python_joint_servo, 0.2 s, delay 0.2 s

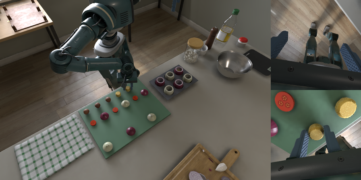R joints 50 93 -73 134 -104 73 -74, 274 -354 946, 0 1 -100, -88 -47 0, 33. L joints 126 43 -96 109 120 -99 66, 380 163 1230, 0 0 -100, 0 -100 0, 110. Torso joints 469. Base. Camera 556 -894 1748, -23 54 -81, 92 39 0
right.servo_j([0.877, 1.623, -1.266, 2.343, -1.814, 1.268, -1.295])
right.gripper.move(0.033)
left.servo_j([2.191, 0.752, -1.680, 1.894, 2.101, -1.727, 1.159])
left.gripper.move(0.110)
torso.move(0.469)
base.move(0.000, 0.000, 0.000)

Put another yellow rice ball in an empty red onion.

right.servo_j([0.876, 1.623, -1.266, 2.344, -1.815, 1.268, -1.294])
right.gripper.move(0.030)
